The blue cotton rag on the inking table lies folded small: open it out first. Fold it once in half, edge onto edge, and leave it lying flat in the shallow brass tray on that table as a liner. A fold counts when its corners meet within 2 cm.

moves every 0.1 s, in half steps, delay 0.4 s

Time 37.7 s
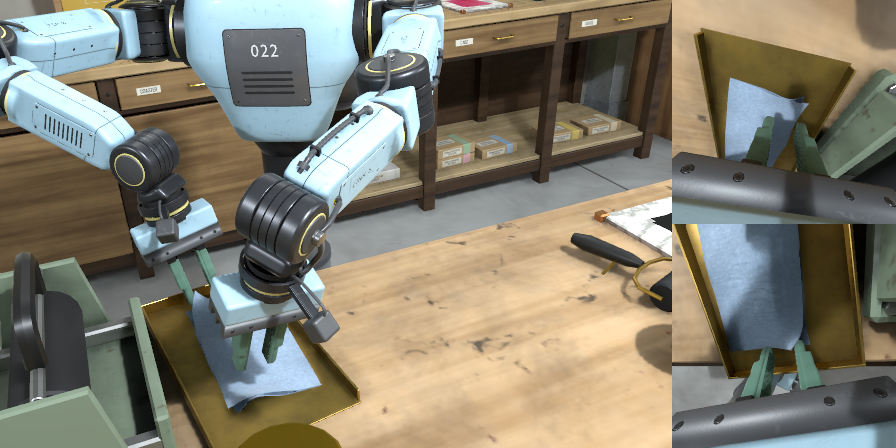C528 R448635449523597493414518453026e373554484 L471624401474595519414486451026e519566457

R493478496 L511462518481498499506
R495462497 L514448523475496498500
R498446507500500500506 L517442527472496497503
R497430530 L515450525477498498500
R496422549500502500507 L509466518485498498500
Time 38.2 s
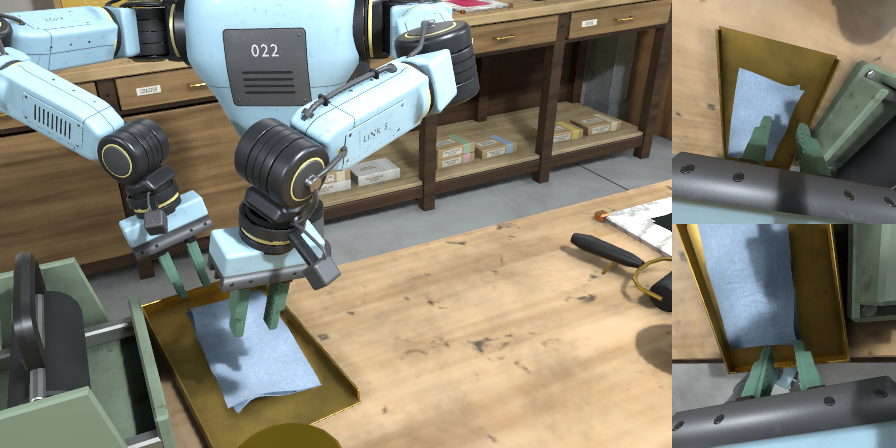C528 R445630448523597493414518453026e371551485 L473614403475597508414482452037e531556456

R496420557e475448533 L504484509494500500500
R495426555500500500503e478452535
R497442544 L500500500500500500500
R498462532
R500480515
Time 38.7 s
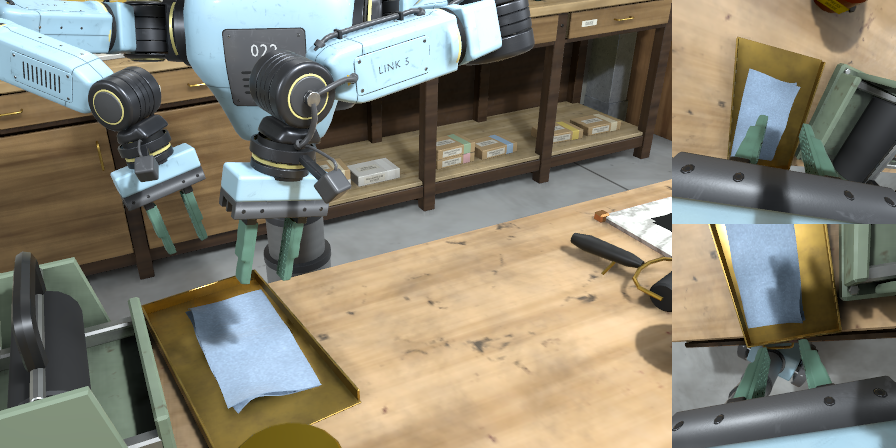C528 R444613455523597493413517453037e367543490 L476601409477597488415474453040e548544459

hold
hold
hold
hold
hold
